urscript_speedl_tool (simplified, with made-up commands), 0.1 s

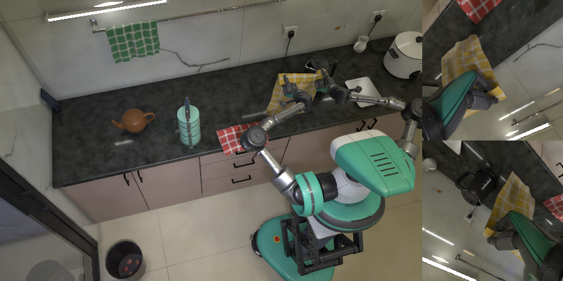R 553 1274 1177, -24 -20 95, -5 98 19, 0, tips 15 42 125, 21 52 126, 5 50 125, -10 43 56, -22 42 51. L 359 1278 1141, -24 -21 95, 5 -98 -21, 0, tips 14 -40 125, 21 -50 125, 6 -48 126, -10 -43 56, -22 -42 51. Base. Camera 2518, -1 85 52, 100 1 0

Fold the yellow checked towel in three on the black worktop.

right: speedl(in_tool([-0.002, -0.003, 0.003, 0.05, 0.00, 0.02]), a=5)
right: rq_move(255)
right: set_thumb([0.000, 0.000, 0.000])
right: set_index([0.000, 0.000, 0.000])
right: set_middle([0.000, 0.000, 0.000])
right: set_ring([0.000, 0.000, 0.000])
right: set_little([0.000, 0.000, 0.000])
left: speedl(in_tool([0.000, 0.000, 0.000, -0.02, 0.00, 0.03]), a=5)
left: rq_move(254)
left: set_thumb([0.000, 0.000, 0.000])
left: set_index([0.000, 0.000, 0.000])
left: set_middle([0.000, 0.000, 0.000])
left: set_ring([0.000, 0.000, 0.000])
left: set_little([0.000, 0.000, 0.000])
set_base([0.000, 0.000, 0.00])
